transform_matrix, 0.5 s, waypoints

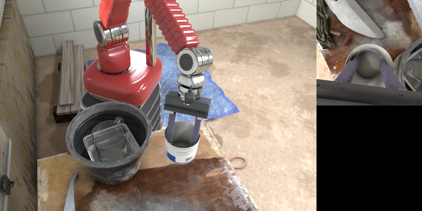R 453 476 223, 35 3 -94, 8 -100 0, 62. Camera 987 608 917, -67 -26 -69, -37 93 1
matrix: 0.934 0.078 0.348 0.453 0.071 -0.997 0.031 0.476 0.350 -0.004 -0.937 0.223; gripper: 0.062

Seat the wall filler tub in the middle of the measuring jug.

matrix: 0.935 -0.077 0.347 0.466 -0.070 -0.997 -0.034 0.363 0.348 0.007 -0.937 0.273; gripper: 0.065
